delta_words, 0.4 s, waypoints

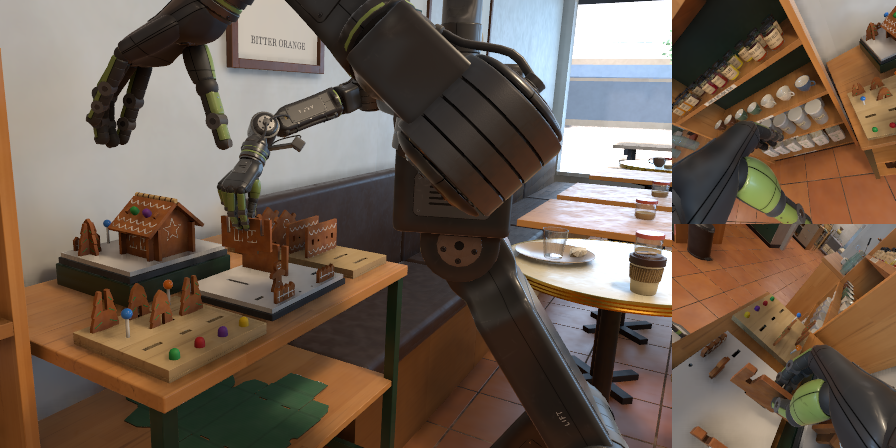R -191 283 1229, 1 100 1, -42 1 -91, 4, tips 15 36 125, 24 55 125, 6 54 126, -10 42 56, -22 42 51. L -172 49 607, 0 100 0, 98 0 -21, 96, tips 15 12 123, 21 -106 124, 4 -106 125, -13 -107 122, -28 -104 102. Base. Camera 1236, 1 22 97, 100 -2 0

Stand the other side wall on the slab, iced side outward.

R left 16 down 51 near 15 cw 7 tipleft 1 close 4t501510497i499496499m499494497r500500500l500500500 L right 0 B500500500
